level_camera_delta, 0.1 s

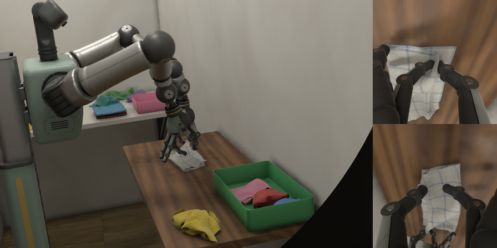R -47 608 1789, 26 96 8, -92 27 -29, 24, tips 0 -22 145, 23 103 129, 0 21 147, -23 102 129. L -62 649 2011, 0 100 0, 96 0 27, 0, tips 0 8 145, 23 -78 145, 0 -7 149, -23 -88 141. Base. Camera 686, -3 27 96, 100 9 0

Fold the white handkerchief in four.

R500492500498498503509t500495500i500499501m500503500r500501499 L505505501500500500500t500490496i500499500m500518491r500499500 B500500500
